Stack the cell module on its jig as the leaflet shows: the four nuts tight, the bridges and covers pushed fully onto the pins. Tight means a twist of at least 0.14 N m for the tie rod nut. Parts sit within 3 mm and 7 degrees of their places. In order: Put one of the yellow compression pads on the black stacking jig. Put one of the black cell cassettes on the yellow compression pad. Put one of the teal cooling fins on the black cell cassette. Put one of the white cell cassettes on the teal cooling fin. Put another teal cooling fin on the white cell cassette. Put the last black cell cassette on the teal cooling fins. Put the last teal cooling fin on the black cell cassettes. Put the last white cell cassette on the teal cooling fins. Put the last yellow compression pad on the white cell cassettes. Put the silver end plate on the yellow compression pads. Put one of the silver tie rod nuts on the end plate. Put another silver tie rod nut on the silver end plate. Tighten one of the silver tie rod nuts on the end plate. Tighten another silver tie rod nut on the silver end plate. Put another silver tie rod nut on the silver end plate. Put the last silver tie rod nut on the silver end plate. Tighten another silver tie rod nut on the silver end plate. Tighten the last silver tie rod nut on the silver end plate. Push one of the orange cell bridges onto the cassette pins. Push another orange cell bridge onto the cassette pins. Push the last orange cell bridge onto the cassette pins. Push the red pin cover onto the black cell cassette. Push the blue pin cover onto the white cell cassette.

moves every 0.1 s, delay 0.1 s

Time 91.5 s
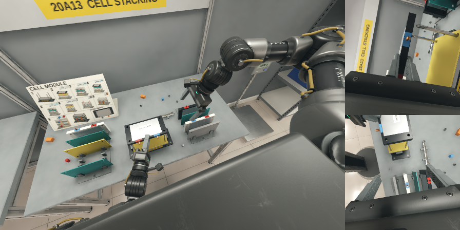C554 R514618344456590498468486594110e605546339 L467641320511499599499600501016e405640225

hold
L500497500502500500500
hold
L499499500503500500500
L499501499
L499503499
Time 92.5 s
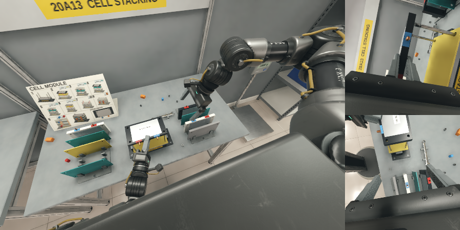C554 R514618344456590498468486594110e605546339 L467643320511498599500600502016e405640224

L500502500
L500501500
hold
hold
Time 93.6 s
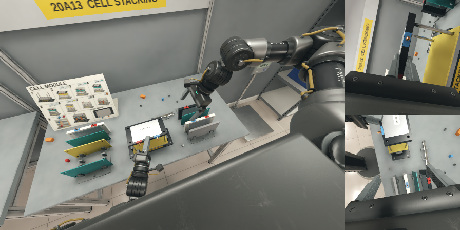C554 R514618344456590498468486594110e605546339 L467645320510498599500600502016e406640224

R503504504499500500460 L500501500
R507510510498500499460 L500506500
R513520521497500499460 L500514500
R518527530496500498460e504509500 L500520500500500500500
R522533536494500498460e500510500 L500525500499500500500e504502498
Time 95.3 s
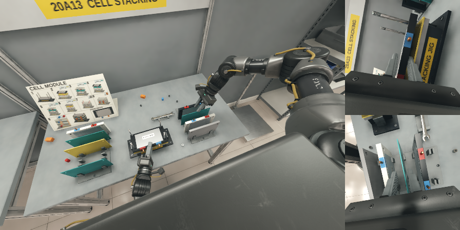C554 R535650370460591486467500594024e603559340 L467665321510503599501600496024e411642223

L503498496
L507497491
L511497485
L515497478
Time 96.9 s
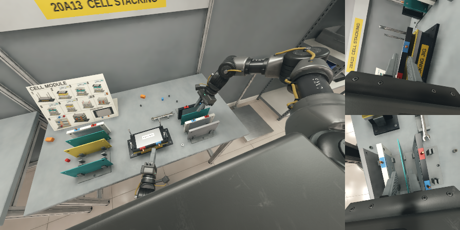C554 R535650370460591486467500594024e603559340 L473664311510502599501600498023e414643217

L500500499
hold
hold
hold
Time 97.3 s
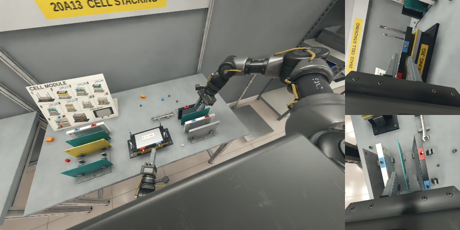C554 R535650370460591486467500594024e603559340 L473664311510502599501600498023e414643217

L499497501
L497492501501500500500
L495486501e490497505
L494482501502501501500
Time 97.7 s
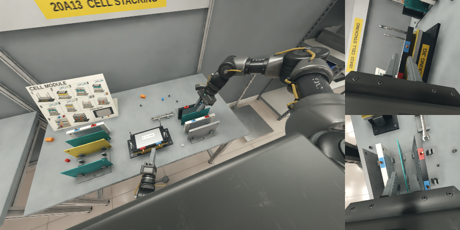C554 R535650370460591486467500594024e603559340 L473663311510502599501600498023e414643216

L495483501502501501500
L496487502
L497493504
L497497507
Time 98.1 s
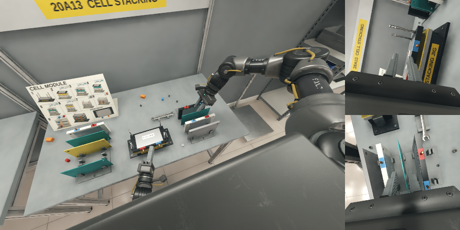C554 R535651370460591486467500594024e603559340 L471657312511500599500600500023e410642218

L495499513
L493500517
L493500516
L496501511
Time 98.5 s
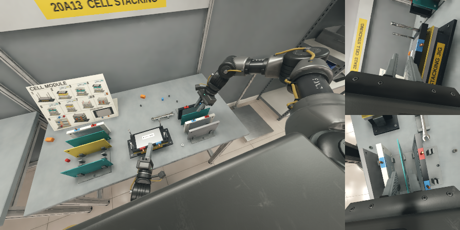C554 R535650370460591486467500594024e603559340 L469656317511500599500600500023e409641221

L498500506
hold
hold
hold
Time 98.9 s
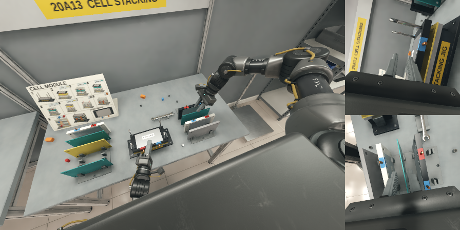C554 R535651370460591486467500594024e603559340 L468657320511500599500600500023e408641223

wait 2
L500501499
L500503499
L500505500
L500506500
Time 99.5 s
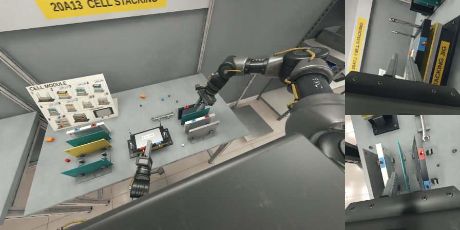C554 R535650370460591486467500594024e603559340 L468657319511500599500600500023e408641223

L500506500
L500506500
L500506500
hold
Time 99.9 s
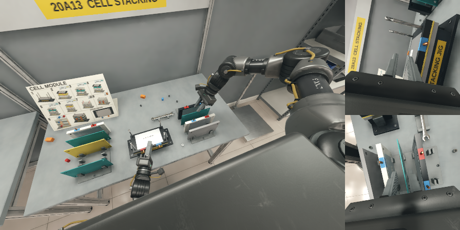C554 R535651370460591486467500594024e603559340 L468659320511500599500600500023e409641223

L500502500
L500501500
hold
hold
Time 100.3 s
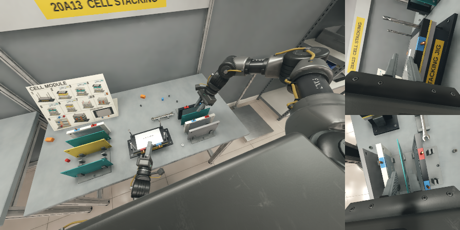C554 R535650370460591486467500594024e603559340 L468661320511500599500600500023e410641222

L501499498
L502498496
L503497492
L504496487
L506496482
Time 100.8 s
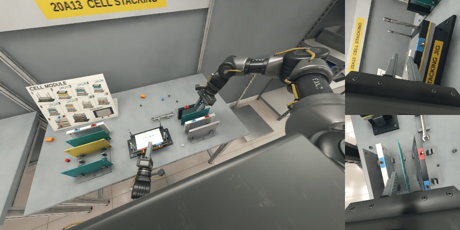C554 R535651370460591486467500594024e603559340 L468660318511500599500600500023e410641221

L506497480
L506498484
L504499489
hold
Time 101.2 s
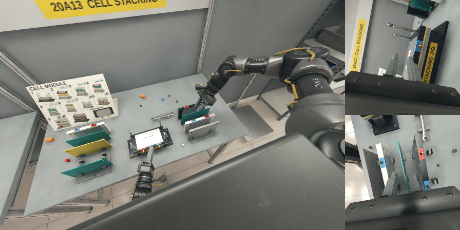C554 R535650370460591486467500594024e603559340 L470659311511500599500600500023e410642217

hold
hold
R500503500 L495496498499500500500e492498502
R500508500 L489490495497501499500
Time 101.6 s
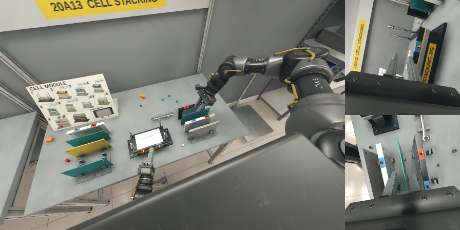C554 R535651370460591486467500594024e603559340 L471659310511500599500600500023e411642216

R500516500 L480481491493502498500
R499521501500501499488 L472474489489504496500
R499522501 L466471490487504496500
R500520501 L463473494485504496500
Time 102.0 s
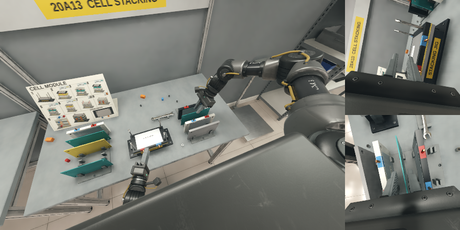C554 R535656370460591486467500595024e601562341 L464652307513509599503600491023e399639214

R501514500 L464477501484505496500e447471510
R501509500 L465481506482505495500e443463519
R500504500500500500478 L466484508482505496500e441454525
L466484509482505496500e438442529
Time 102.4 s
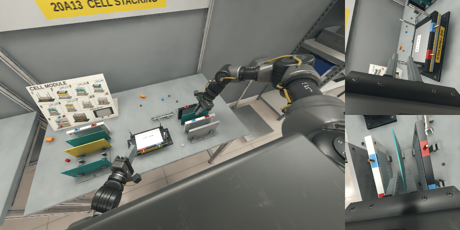C554 R535662370460591486468500595012e600566341 L450643307521529593507595469023e379627217

R500500500 L468485508483505496500e437430531
R500500500500500500500 L470486507483505496500e443422528
L476491504487503498500
L485497502
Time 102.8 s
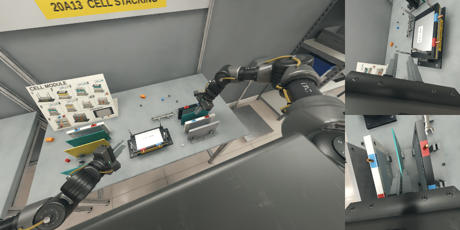C554 R535662370460591486468500595002e600566341 L438637310529548583509585448023e356603228

hold
hold
hold
hold
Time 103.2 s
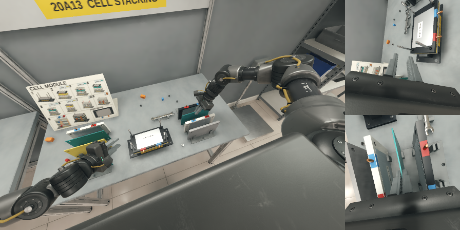C554 R535662370460591486468500595002e600566341 L434636311529553580509581443023e351594231

hold
L501500501
hold
hold
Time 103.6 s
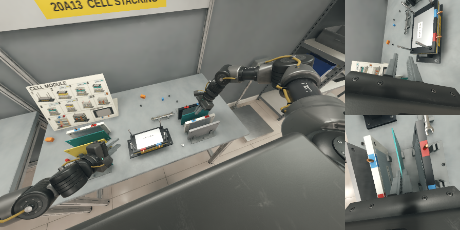C554 R535662370460591486468500595002e600566341 L434636311530553579509581442023e351594231

hold
R500496500 L490494502494502498500e488470508
R500491500 L480489504488503497540e479445515
R500481500 L472485505483501496540e479432521
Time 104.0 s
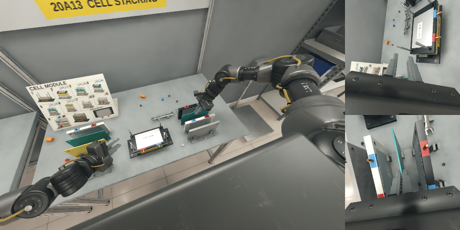C554 R535662370461591486468500595002e600566341 L434635311531554578509580441023e350591232

R499471500e507482499 L475487501480499496540
R496462499501500501500e508478500 L478486499480497496540
R490456497 L482486497480495496540
R483454494503499501500 L485486496480494496540
